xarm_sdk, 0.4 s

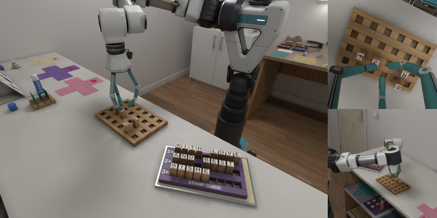R 564 -271 89, 1 1 -100, 21 98 1, 27, tips 0 -20 199, 18 10 199, -18 10 199. Base. Camera 950 220 477, -66 -51 -56, -61 79 0
arm.set_servo_cartesian([564.3, -270.8, 88.8, 179.4, 0.2, 167.8])
arm.set_gripper_position(133)
arm.move_thumb(0.0, -19.8, 199.2)
arm.move_index(17.7, 9.8, 199.4)
arm.move_middle(-17.6, 9.8, 199.1)
base.move(0.0, 0.0, 0.0)

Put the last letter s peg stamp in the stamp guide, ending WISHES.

arm.set_servo_cartesian([561.3, -289.4, 75.7, 179.8, -0.1, 174.3])
arm.set_gripper_position(135)
arm.move_thumb(0.0, -19.0, 199.2)
arm.move_index(17.8, 9.9, 199.4)
arm.move_middle(-17.7, 9.7, 199.5)
base.move(-0.1, 0.1, 0.0)
